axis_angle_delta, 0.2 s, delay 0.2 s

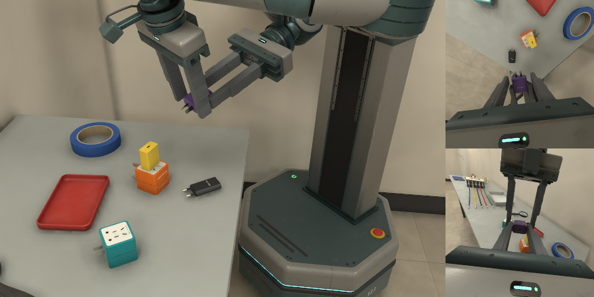R 607 166 204, 95 3 -30, 6 -100 8, 39. L 637 166 200, -30 -8 -95, 4 -100 7, 60. Camera 1036 767 588, -51 -65 -56, -79 61 0

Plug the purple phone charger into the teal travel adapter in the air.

right position: 0.0 -0.1 0.1; rotation: 0.49 -0.40 0.77 0.5; gripper: 2.9
left position: 3.8 1.4 3.4; rotation: -0.14 -0.98 -0.12 8.1; gripper: 8.0
